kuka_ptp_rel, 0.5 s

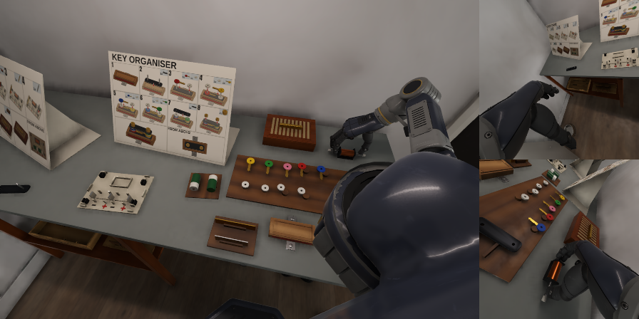R joints 93 67 -59 50 86 -99 -92, 305 -622 32, -5 -4 -100, 71 70 -6, 65, tips 15 7 124, 24 87 126, 6 87 125, -10 40 66, -21 39 60. L joints 93 92 -41 107 97 -101 16, 354 392 324, 0 0 -100, -100 0 0, 96, tips 15 12 123, 21 -106 124, 4 -106 125, -13 -107 122, -28 -104 102. Torso joints 509. Base. Head -34 50. Camera 96 -44 566, 54 -36 -76, -56 -83 0

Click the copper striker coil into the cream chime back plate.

R: GRIP(49.3)
R: SET_thumb({thumb_x -0.2, thumb_y 4.4, thumb_z -0.1})
R: SET_index({index_x 0.0, index_y -7.2, index_z 0.0})
R: SET_middle({middle_x -0.1, middle_y -7.8, middle_z 0.1})
